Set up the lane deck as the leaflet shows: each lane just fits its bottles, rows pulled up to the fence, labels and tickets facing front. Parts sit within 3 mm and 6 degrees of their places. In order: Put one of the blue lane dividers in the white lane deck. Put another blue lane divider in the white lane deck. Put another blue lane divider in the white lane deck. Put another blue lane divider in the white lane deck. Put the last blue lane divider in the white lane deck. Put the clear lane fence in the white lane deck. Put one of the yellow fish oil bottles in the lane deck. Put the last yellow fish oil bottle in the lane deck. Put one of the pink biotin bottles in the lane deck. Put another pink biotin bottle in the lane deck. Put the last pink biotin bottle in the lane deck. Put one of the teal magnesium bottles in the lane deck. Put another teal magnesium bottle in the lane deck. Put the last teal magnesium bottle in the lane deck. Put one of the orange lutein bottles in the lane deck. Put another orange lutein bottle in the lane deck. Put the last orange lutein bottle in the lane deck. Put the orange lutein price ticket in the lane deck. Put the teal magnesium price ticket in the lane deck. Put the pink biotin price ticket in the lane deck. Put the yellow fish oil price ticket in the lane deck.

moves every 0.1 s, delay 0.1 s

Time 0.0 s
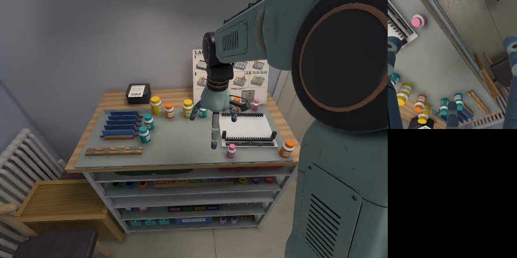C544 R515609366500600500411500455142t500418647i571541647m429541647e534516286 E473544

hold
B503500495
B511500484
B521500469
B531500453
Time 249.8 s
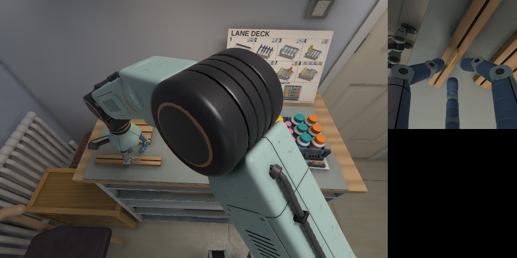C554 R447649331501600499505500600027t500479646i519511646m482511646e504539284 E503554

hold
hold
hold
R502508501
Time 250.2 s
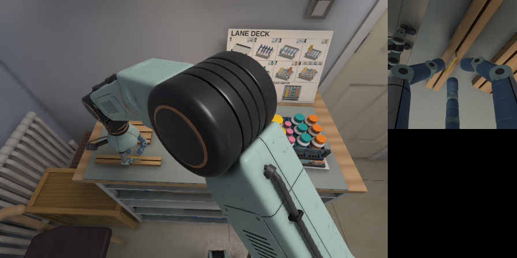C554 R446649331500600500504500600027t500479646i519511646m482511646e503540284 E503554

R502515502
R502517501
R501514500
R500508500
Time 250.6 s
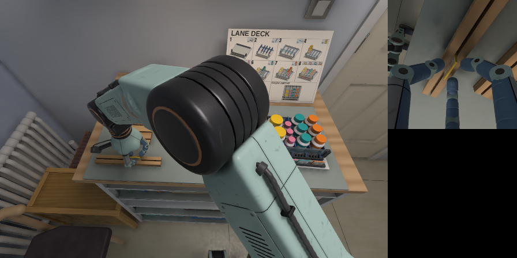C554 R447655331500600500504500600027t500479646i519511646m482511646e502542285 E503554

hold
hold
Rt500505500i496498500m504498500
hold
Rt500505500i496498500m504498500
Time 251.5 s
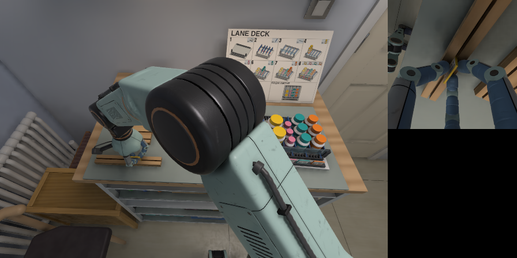C554 R447656331500600500504500600012t500487647i513508647m488507647e502543286 E503554

Rt500505500i496497500m504498500
Rt500499500i496497500m505497500
Ri495497500m505497500
Rt500499499i494497499m506496499
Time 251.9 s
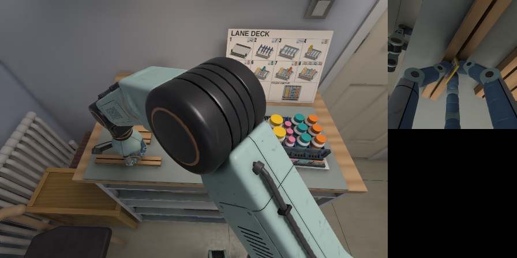C554 R447656331500600500504500600006t500488647i509506647m491506647e502543286 E503554

Rt500503499i498499499m502498499
Rt500508497i494496496m506496496
Rt500512495i489494492m511493492
Rt500513494i486492491m514492490
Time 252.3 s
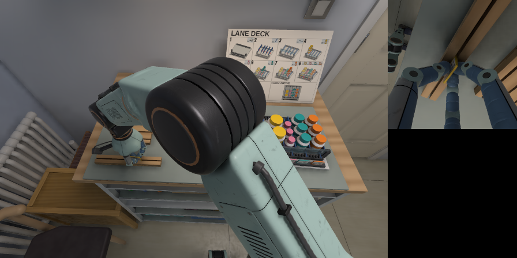C554 R447656331500600500504500600002t500489647i507504647m494504647e502543286 E503554

Ri487492491
hold
hold
R500492500
R503485500
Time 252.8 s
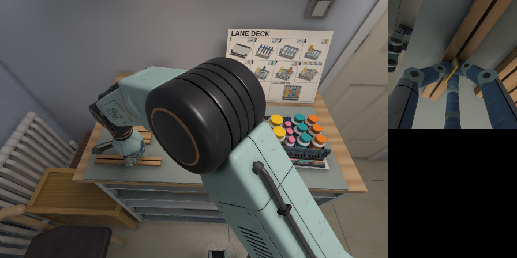C554 R447656331500600500504500600000t500490647i506504646m495504646e502543286 E503554

R513482500
R526482500
R540484500
R549487499500501499500
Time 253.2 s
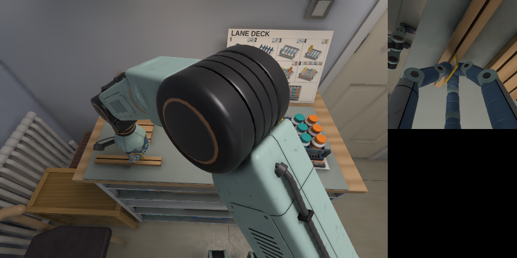C554 R452649331500600500504500600000t500490647i506504646m495504646e507537284 E503554

R553490499499501498500
R555492499
R555494500499501498500
R555495500
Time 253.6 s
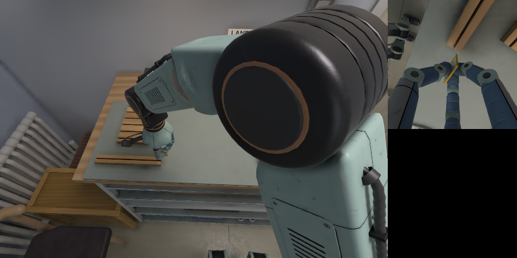C554 R475644331501600499505501600000t500490647i506504646m495504646e521527280 E503554

R556496499499501497500
R555497499
R555497500499501497500
R555498500
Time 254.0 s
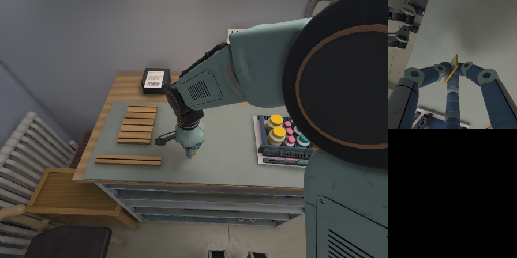C554 R499642331503600498507501600000t500490647i506504646m495504646e532521276 E503554

R556499499499500498500
R555499499499501498500
R556500500499501497500
R556501500499501497500
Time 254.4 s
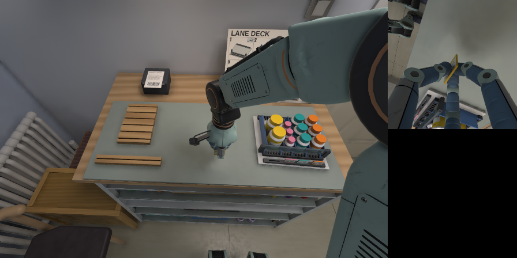C554 R523642330505600497508502600000t500490647i506504646m495504646e542518273 E503554

R556502500
R555503500499501498500
R555505500499501497500
R553507500
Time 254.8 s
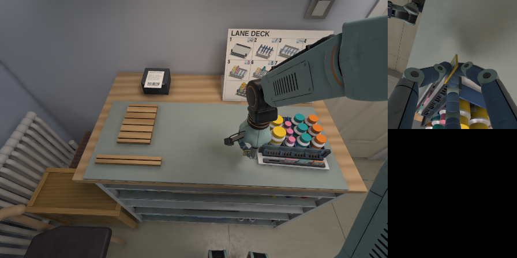C554 R548642330507600496509504600000t500490647i506504646m495504646e549517272 E503554

R546508500
R536509501
R523511501
R512511501
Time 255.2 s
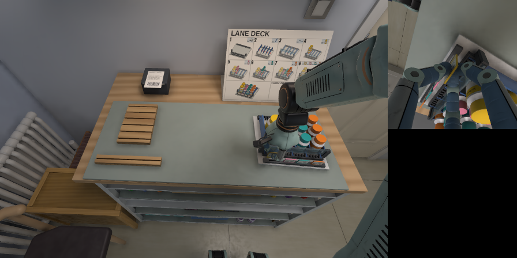C554 R568646329509600495510504599000t500490647i506504646m495504646e555518275 E503554

R505507500
hold
hold
hold
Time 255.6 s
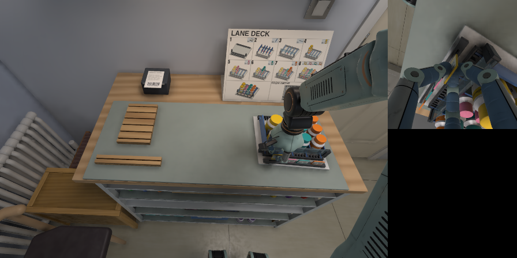C554 R571649329509599495510504599000t500490647i506504646m495504646e556519277 E503554

R499503500501500496500
R498506500502501493500
R498505500502501495500
R499503501
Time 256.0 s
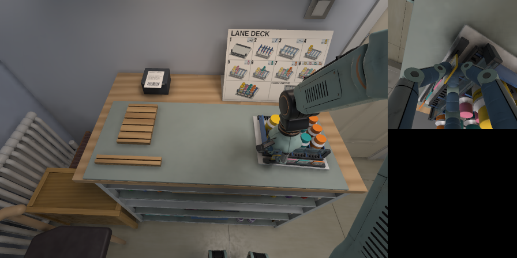C554 R571650329514599496510502599000t500490647i506504646m495504646e555520277 E503554

R500504500
R500504500500500501500
R499503500500500502500
R498503500501500504500
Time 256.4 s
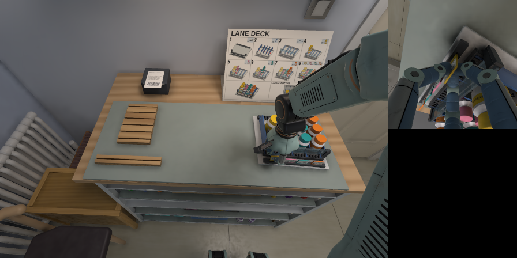C554 R571652329515599497510501599000t500490647i506504646m495504646e555520278 E503554

R501504500501500509500
R504505500501500512500
R503504500501500508500
hold
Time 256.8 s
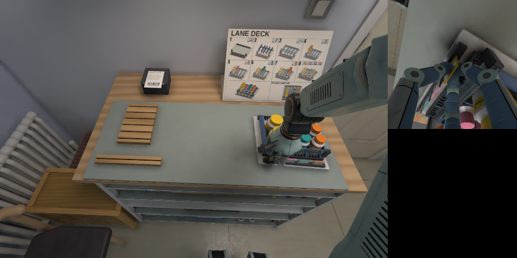C554 R571653329504600498511501599000t500490647i506504646m495504646e558521279 E503554

hold
hold
R500501500t500510495i489493493m511492493
R500502500t500507497i493495496m507495496
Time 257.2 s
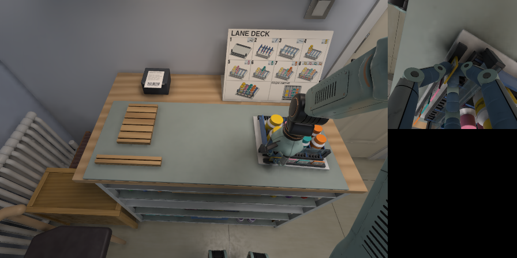C554 R571654329502600499511501599000t500490647i506504646m495504646e559521279 E503554

R500502500t500502499i497498499m503498499
Rt500499500i501500500m499500500
Rt500497500i503501500m498501500
Rt500495499i504502499m496502499
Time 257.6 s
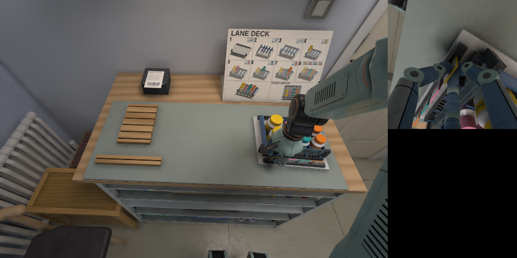C554 R571654329502600499511501599002t500489647i507505647m494505647e559521279 E503554

Rt500493499i507504499m492504499
Ri506503500
Rt500498500
Rm497501501
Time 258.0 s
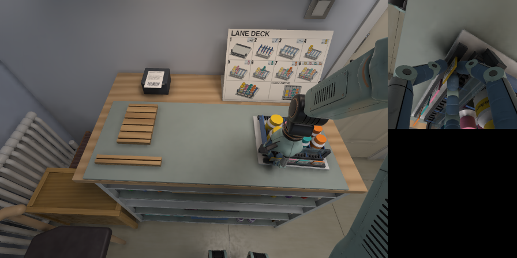C554 R571654329502600499511501599016t500482646i513508646m488508646e559521279 E503554

hold
hold
R500496500
R500492500
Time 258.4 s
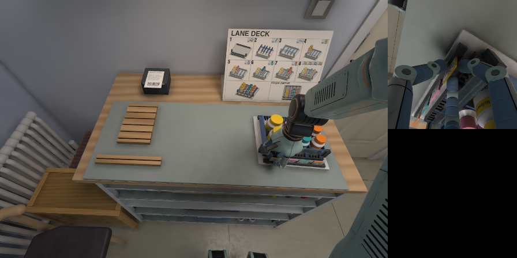C554 R571654329502600499511501599019t500482646i514508646m485509647e559521279 E503554

R500488500
R500485500499499500500t500494500i506503500m495503500
R500481500499497500500t500482500i517509500m484509500
R500478499500495500500t500471500i526515500m475514500
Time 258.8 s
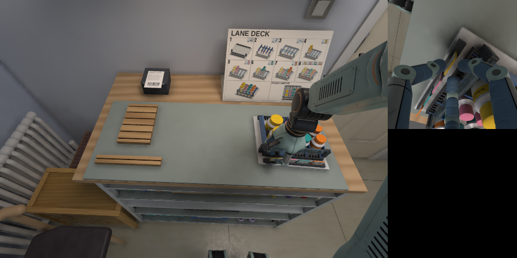C554 R571648329502600499509501600024t500479646i517510646m483510647e558519276 E503554

R501475497500490501500t500471500i526515500m474515500
R502473496500484501500
R503472495500481500500
R503473493500480500500
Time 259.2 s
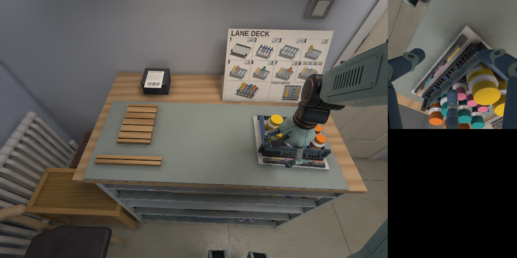C554 R572637328501600499491501600086t500448647i543525646m456525647e557515268 E503554

R503474492500479501500i502501500
R504474490500479501500
R506476488500480500500
R507477486499480500500
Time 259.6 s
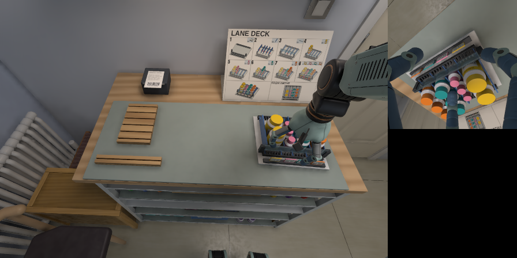C554 R574625324501600500460500592090t500447647i546526646m454526647e555511258 E503554

R507480484499481500500
R508483483500481500500
R508488482500484500500
R508493483499488500500
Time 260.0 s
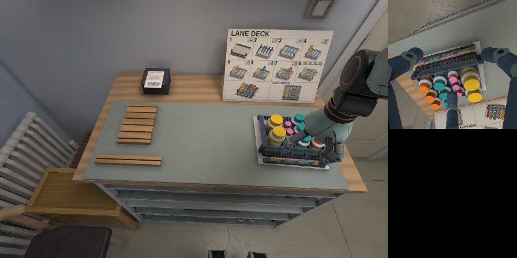C554 R577617317500600501436500577090t500447647i546526646m454526647e553508247 E503554

R507498485499492500500
R506502488500495500500
R503505493500497500500
R502506497
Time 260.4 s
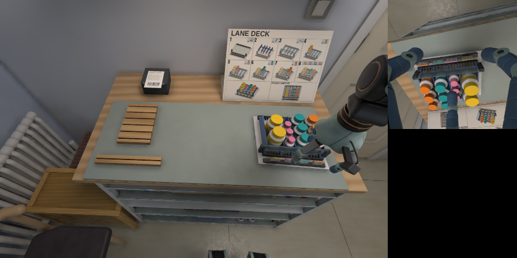C554 R580617311500600501428500569090t500447647i546526646m454526647e551508242 E503554

R501504500
hold
hold
hold
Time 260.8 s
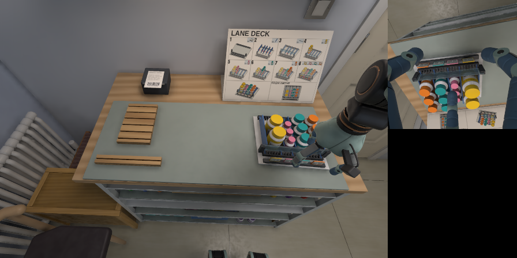C554 R580618311500600500427500569090t500447647i546526646m454526647e551508243 E503554

hold
hold
hold
hold
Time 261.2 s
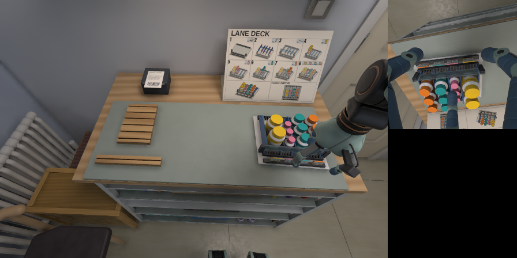C554 R580618311500600500427500569090t500447647i546526646m454526647e551508243 E503554

hold
hold
hold
hold
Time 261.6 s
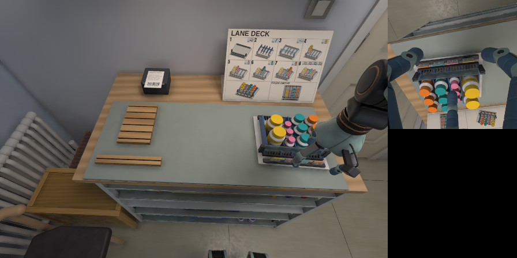C554 R580618311500600500427500569090t500447647i546526646m454526647e551508243 E503554

done
